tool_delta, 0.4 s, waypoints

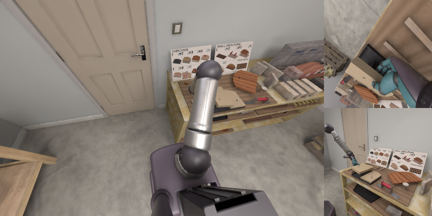R 436 710 580, 98 6 19, -4 99 -10, 19, tips 15 27 123, 22 61 124, 4 61 125, -12 60 121, -27 60 109. Base. Camera 1585, 0 83 56, 100 0 0

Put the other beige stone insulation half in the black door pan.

R500512500509497504485t502531488i499483493m501492496r500495498l500500500 B500500500
